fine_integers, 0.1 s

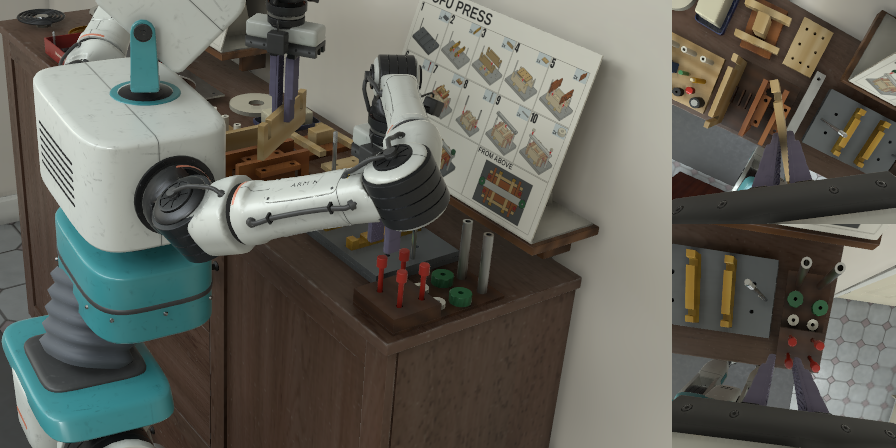R 364 -208 114, 1 1 -100, 9 -100 -1, 30. L 383 179 168, 0 1 -100, 65 -76 -1, 11. Base. Camera -438 -1458 913, 44 77 -46, 88 -48 5
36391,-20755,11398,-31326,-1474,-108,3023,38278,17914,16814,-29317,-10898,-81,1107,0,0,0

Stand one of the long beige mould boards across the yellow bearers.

35837,-25573,12098,-31397,-1474,58,3023,38817,11649,15514,-27806,-14562,9,40,-20,8,1
